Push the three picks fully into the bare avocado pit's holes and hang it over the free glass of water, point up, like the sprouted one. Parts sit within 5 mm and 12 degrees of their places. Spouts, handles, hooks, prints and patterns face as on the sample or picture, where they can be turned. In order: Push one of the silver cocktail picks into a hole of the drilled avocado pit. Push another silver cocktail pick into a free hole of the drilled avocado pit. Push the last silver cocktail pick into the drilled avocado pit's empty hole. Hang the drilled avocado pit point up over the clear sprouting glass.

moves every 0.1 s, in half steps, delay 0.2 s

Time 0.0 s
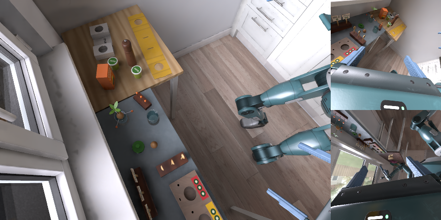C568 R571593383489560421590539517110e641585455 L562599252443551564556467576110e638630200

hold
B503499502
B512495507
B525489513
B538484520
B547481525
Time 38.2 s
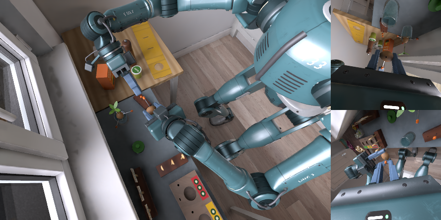C568 R475621312546569444481570569017e497606395 L482634303449559563422500437035e566643239

hold
R506506494
R512512489
R516520482
R518524480
R515520484
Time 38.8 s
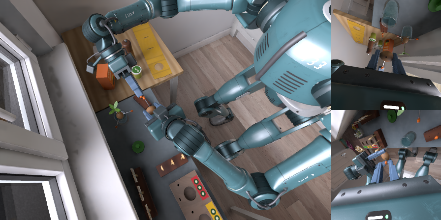C568 R476622310546569444482570569017e498608395 L482634303449559563422500437035e566643239

R509512489
hold
hold
hold
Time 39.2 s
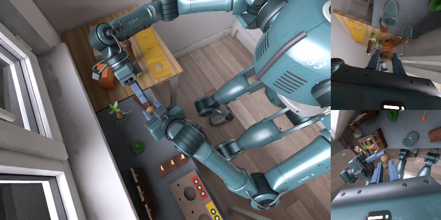C568 R479626307546569444481569570017e498609394 L482634303449559563422500437035e566643239

R499500502499500502483
hold
R499502502500500500500
hold
hold
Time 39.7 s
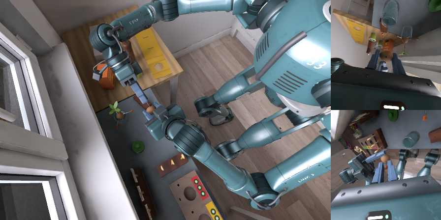C568 R479626307546569443481570569008e498610395 L482634303449559563422500437035e566643239

hold
R500500500
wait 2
L500498500500500500517
hold
L500500500
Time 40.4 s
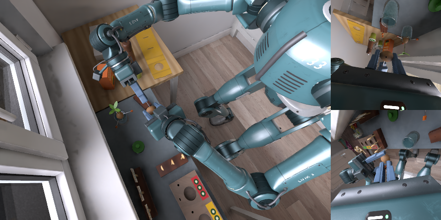C568 R479626307546569443481570569007e498610395 L482635303449559563422500437035e566643239

hold
hold
hold
R500500500503506495500
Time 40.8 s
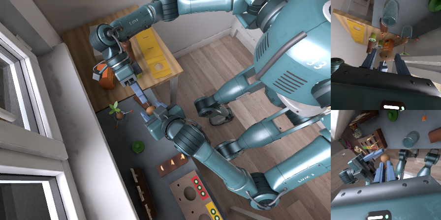C568 R479626307546569444481569569007e498610395 L482634303449559563422500437052e566643239

R501500498511514490500
R501500498520524484500
R503498499526534479500
R503500499529542474500
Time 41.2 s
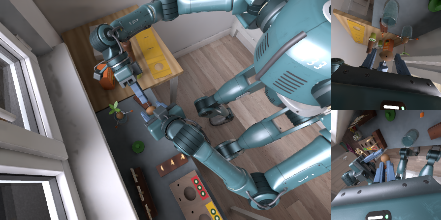C568 R479626307545570445493565576007e498609394 L482634303449559563422500437052e566643239

R501500498533544471500e498480503
R502500497534546470500
R502500497533548471500
R504500498532548473500
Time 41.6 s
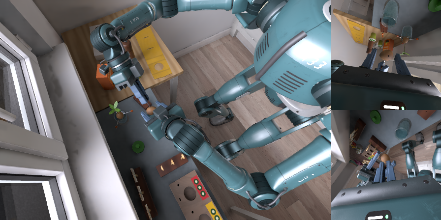C568 R479626306543573447530543585007e497605395 L482634303449559563422500437052e566643239

R504498498532548473500
R502498497532548473500
R502500497532548473500
R502500497531548475500
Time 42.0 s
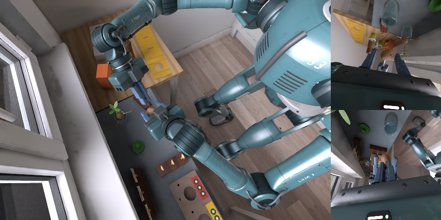C568 R480626306540577450565514575007e497602394 L482634303449559563422500437052e566643239

R504500498527548477500
R503500499522540481500
R500500500516528487500
R501498498510516492500
